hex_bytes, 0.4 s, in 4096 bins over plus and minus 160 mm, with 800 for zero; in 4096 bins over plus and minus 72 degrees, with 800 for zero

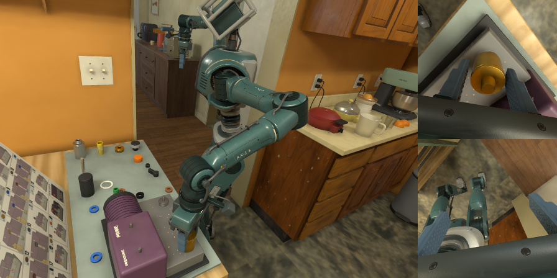R -113 258 1309, 0 100 0, -2 0 100, 110. L 14 511 403, 0 100 0, -43 0 -90, 50. Base. Camera 604, 6 47 88, 99 -13 0

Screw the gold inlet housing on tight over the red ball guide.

8008008008008008000008008008008028034FFB5B800800800
